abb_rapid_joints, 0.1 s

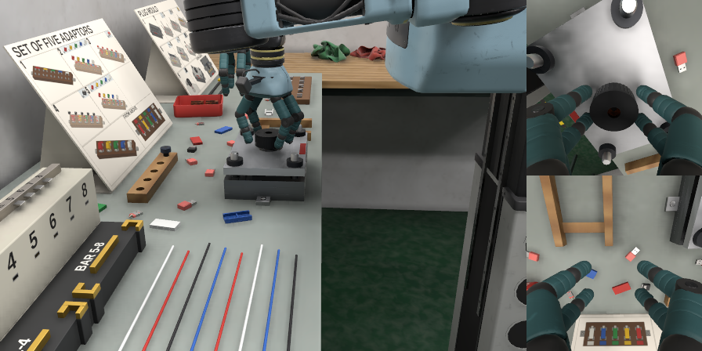R joints 84 76 -88 117 87 -87 -49, 413 -320 128, -1 0 -100, 1 100 0, 50, tips 19 -33 131, 19 33 131, -19 33 131, -19 -33 131. L joints 82 -1 -96 98 81 -85 -107, 323 -100 84, 0 1 -100, 89 -45 0, 48, tips 19 32 131, 19 -32 131, -19 -32 131, -19 32 131. Torso joints 738. Base. Camera 239 819 392, 10 -92 -39, -100 -10 -2
T_ROB_R: MoveAbsJ [83.7,76.1,-88.0,116.7,87.0,-87.1,-48.9], vmax, fine, tool0;
T_ROB_R: g_MoveTo 50.0;
T_ROB_R: Set_thumb [18.7,-32.9,131.3];
T_ROB_R: Set_index [18.6,33.3,130.7];
T_ROB_R: Set_middle [-18.6,33.2,130.6];
T_ROB_R: Set_ring [-18.6,-33.3,130.5];
T_ROB_L: MoveAbsJ [82.3,-0.9,-96.4,97.5,81.4,-85.1,-107.3], vmax, fine, tool0;
T_ROB_L: g_MoveTo 48.0;
T_ROB_L: Set_thumb [19.0,32.0,130.9];
T_ROB_L: Set_index [18.6,-32.2,130.8];
T_ROB_L: Set_middle [-18.6,-32.2,130.9];
T_ROB_L: Set_ring [-18.6,32.2,130.6];
Set_torso [738.2];
Set_base [0.0,0.0,0.0];

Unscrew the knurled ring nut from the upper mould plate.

T_ROB_R: MoveAbsJ [83.7,76.1,-88.0,116.7,87.0,-87.0,-48.9], vmax, fine, tool0;
T_ROB_R: g_MoveTo 50.4;
T_ROB_R: Set_thumb [18.6,-32.9,131.3];
T_ROB_R: Set_index [18.6,34.2,130.7];
T_ROB_R: Set_middle [-18.6,33.5,130.6];
T_ROB_R: Set_ring [-18.6,-34.4,130.6];
T_ROB_L: MoveAbsJ [84.1,-1.1,-97.8,97.6,82.9,-83.5,-145.0], vmax, fine, tool0;
T_ROB_L: g_MoveTo 48.3;
T_ROB_L: Set_thumb [18.9,31.9,130.9];
T_ROB_L: Set_index [18.6,-32.3,130.8];
T_ROB_L: Set_middle [-18.6,-32.0,130.9];
T_ROB_L: Set_ring [-18.6,32.7,130.6];
Set_base [0.0,-0.1,0.0];
